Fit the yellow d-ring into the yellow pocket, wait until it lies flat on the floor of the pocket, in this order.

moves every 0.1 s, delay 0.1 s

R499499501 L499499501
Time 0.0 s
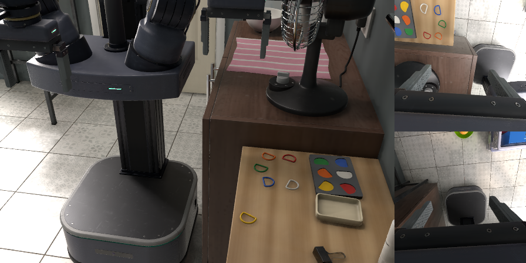C533 R421588424500600500402500517110e380504486 L519580447500600500401500517110e509492519

L499501498500499500500
L500504494499496500460
L501510485498492499460
L501516475498488499460
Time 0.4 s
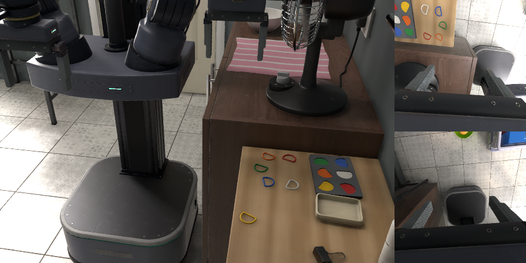C533 R421588424500600500402500517110e380504486 L519582445500600499401500513090e509492518

L502523466497483499460
L503526461496480498466
L503528458496478498500
L502528456496478498500
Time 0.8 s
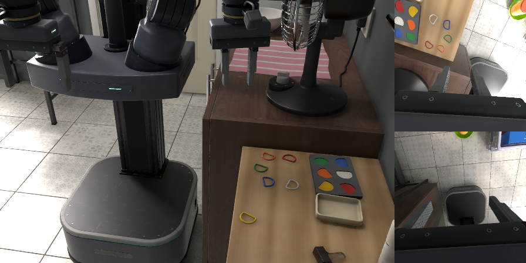C533 R421588424500600500402500517110e380504486 L521592430503600496401502488035e512495503

L502528457495479498500
L503528457495479498500
L503528457495479499500
L503529457495479499500
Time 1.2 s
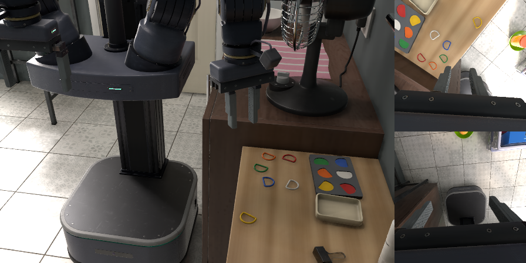C533 R421588424500600500402500517110e380504486 L522604411507599492409503458035e512501484

L503529460496479498500
L503529463496481498500
L502528467496483498500
L502527471496485499500
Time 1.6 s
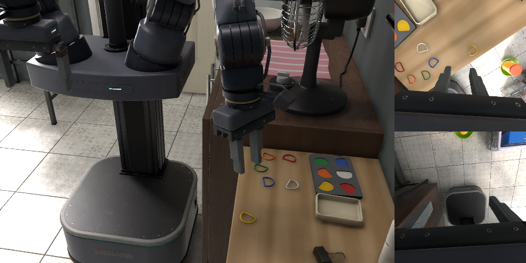C533 R421588424500600500402500517110e380504486 L524618394512599490426502433035e509512466

L501522477497488499500
L501519483498491499500
L500513489498494499500
L500508493498496500500
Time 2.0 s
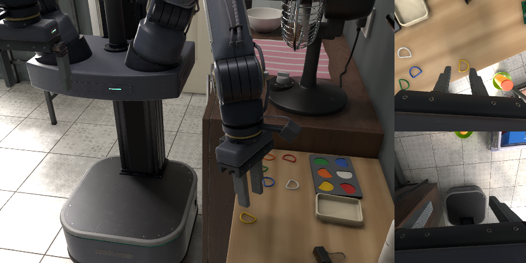C533 R421588424500600500402500517110e380504486 L525627385515598489438501422035e506522455

L500503497499498500500
hold
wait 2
L499499500
L499500500
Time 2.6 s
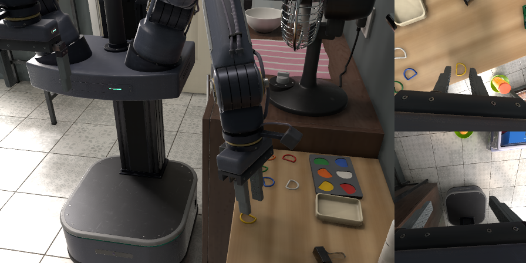C533 R421588424500600500402500517110e380504486 L525629384515598488440500420035e505524453

L499503500
L500507499
L500513499
L500516499
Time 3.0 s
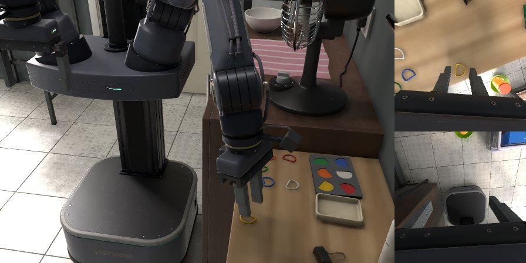C533 R421588424500600500402500517110e380504486 L525631383515598488440500420035e505526452

L500514500
L500508500
L499504501
L499502501
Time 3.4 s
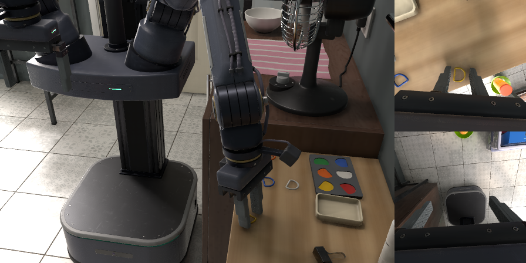C533 R421588424500600500402500517110e380504486 L525637382515598488440500420035e505529449

L499501501
hold
L499499501500500500465
hold
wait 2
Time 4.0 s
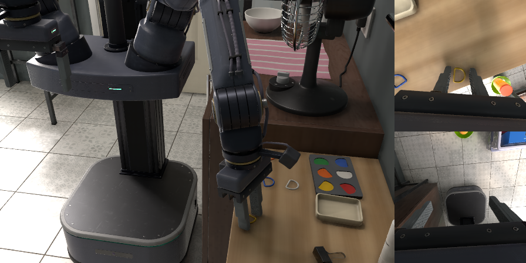C533 R421588424500600500402500517110e380504486 L525638382515598489440500420035e505530449

hold
L500499501
hold
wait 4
L499498502
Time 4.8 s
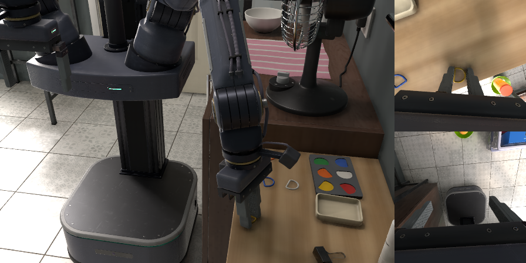C533 R421588424500600500402500517110e380504486 L525638382515598489440500420024e505530449

hold
hold
hold
L499495501500499500500
L500490501500498500500
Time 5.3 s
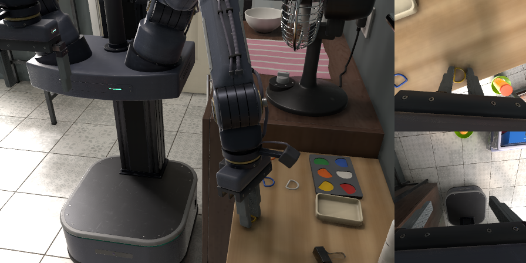C533 R421588424500600500402500517110e380504486 L525637383515598489440500420024e505529449

L500481502499494500500
L503475504499490501500
L514474509500480502500
L526481515500472503500
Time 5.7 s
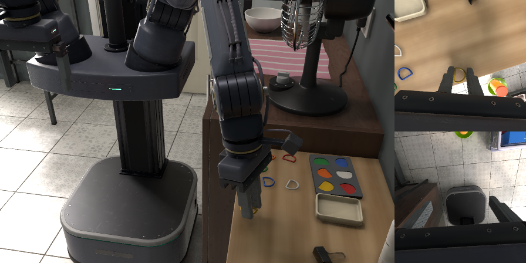C533 R421588424500600500402500517110e380504486 L525631383515598489447499415024e505525452

R500500501 L533489519500467503500
L536495521500466503500
L538498522500465503500
L538499522500465503500
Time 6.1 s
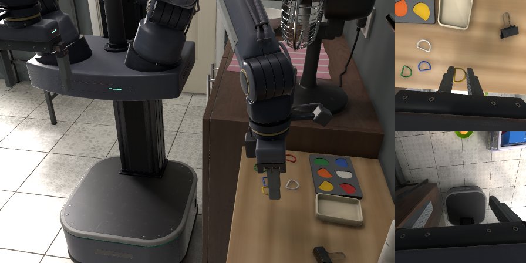C533 R421588424500600500402500517110e380504486 L538626390514599496489498401024e508523454

L538500523500465503500
L537500521500466503500
L535500520499467502500
L531500518499471502500
